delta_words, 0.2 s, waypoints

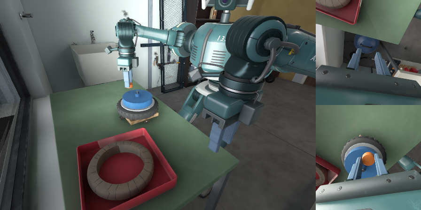R -121 274 641, 0 100 1, 12 -1 99, 32. L 146 239 250, 1 100 0, 82 -1 57, 36. Base. Camera 412, 2 52 86, 100 -3 0

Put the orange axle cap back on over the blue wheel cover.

R right 34 up 12 near 26 tipaway 0 close 31 B500500500
